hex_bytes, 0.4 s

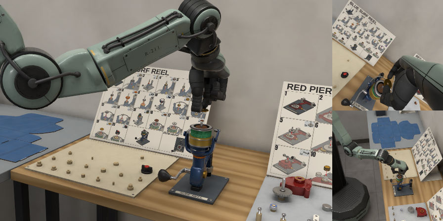R 101 225 881, 1 100 2, 42 -2 91, 12, tips 22 34 129, 23 77 131, 8 54 78, -13 50 69. Base. Camera 440, 1 25 97, 100 -5 0

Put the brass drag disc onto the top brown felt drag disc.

7FC7FB910800800800FFF800800800800800800800800800800800800800800800
